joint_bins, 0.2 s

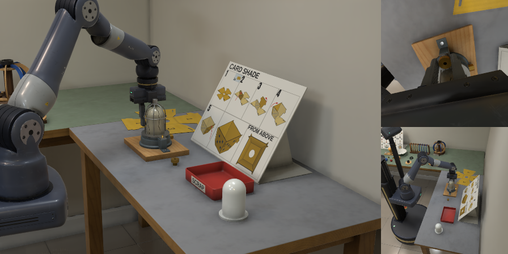R joints -33 45 70 0 65 -62, 503 285 77, 0 -1 -100, 100 8 0, 27. Torso joints 395. Camera -24 -1437 632, 35 89 -30, 93 -37 0

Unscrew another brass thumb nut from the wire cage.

127 131 122 127 130 130 61 128
